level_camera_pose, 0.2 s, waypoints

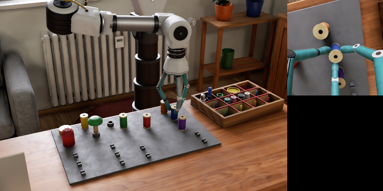R 106 642 1124, 0 100 0, 94 0 -34, 23, tips 0 -17 199, 16 9 199, -16 9 199. Base. Camera 1534, 0 46 89, 100 1 0
R526661531500600500594500466023t500500500i500500500m500500500 B500500500

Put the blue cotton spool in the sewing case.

R526660531500600500594500466007t500516494i479487491m520488491
